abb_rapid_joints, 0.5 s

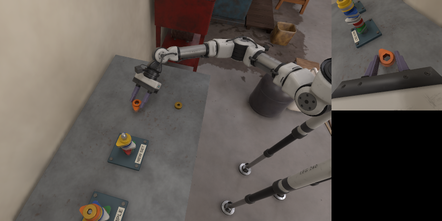R joints 34 78 -87 84 -64 55 -53, 807 263 66, -1 78 -63, 100 2 0, 43. Torso joints 597. Base. Camera 448 601 753, 29 -46 -84, -82 -58 4
MoveAbsJ [33.5,78.1,-87.3,84.4,-64.0,55.0,-52.8], vmax, fine, tool0;
g_MoveTo 43.3;
Set_torso [597.5];
Set_base [0.0,0.0,0.0];

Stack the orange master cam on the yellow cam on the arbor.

MoveAbsJ [34.8,95.0,-97.6,102.0,-83.5,30.9,-4.4], vmax, fine, tool0;
g_MoveTo 33.3;
Set_torso [599.2];
Set_base [-0.2,0.1,0.0];
